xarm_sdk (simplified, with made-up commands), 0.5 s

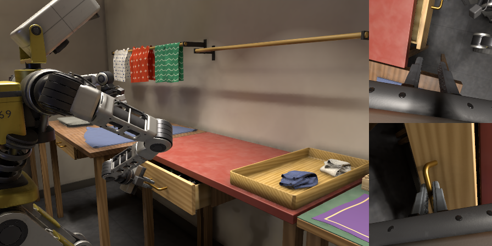R 433 -2 663, 85 9 -51, 52 -3 86, 10. L 416 208 892, 15 -22 -96, -98 7 -17, 30. Base. Camera -186 -989 1130, 62 76 -18, 77 -64 -2
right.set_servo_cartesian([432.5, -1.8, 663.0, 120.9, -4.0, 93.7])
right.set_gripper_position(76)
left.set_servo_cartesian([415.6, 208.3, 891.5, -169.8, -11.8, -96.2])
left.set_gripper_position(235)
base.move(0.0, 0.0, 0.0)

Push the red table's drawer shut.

right.set_servo_cartesian([480.9, -3.5, 664.6, 113.9, -3.3, 94.2])
right.set_gripper_position(55)
left.set_servo_cartesian([415.8, 208.4, 891.3, -169.8, -11.9, -96.2])
base.move(0.1, 0.0, 0.0)
